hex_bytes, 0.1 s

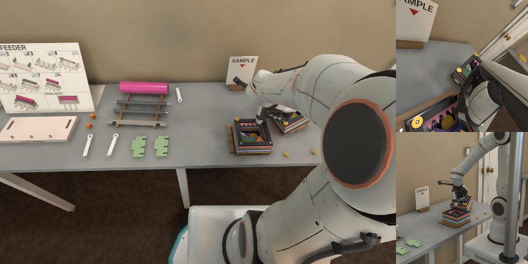R 277 614 499, 0 100 0, 80 1 60, 0, tips 25 51 153, 26 82 155, 9 62 101, -14 57 90, -30 56 82. Base. Head 0 54. Camera 1473, 0 81 58, 100 0 0

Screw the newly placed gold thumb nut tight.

8087EF800803804A50FFF7F680E8017FA7EE8098048007EF8017FF7EA8028007ED800800800800800
